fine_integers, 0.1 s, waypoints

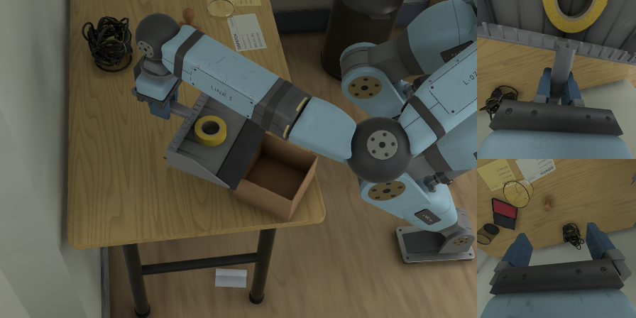R 650 0 299, 0 0 -100, 0 100 0, 94. L 722 292 131, 0 0 -100, 41 91 0, 20. Camera 634 1045 1011, -5 -58 -81, -100 1 5
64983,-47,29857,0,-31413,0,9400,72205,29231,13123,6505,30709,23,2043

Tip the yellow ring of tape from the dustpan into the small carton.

64962,-55,29876,-1,-31416,0,9400,71400,29564,15629,6307,29163,-443,1355
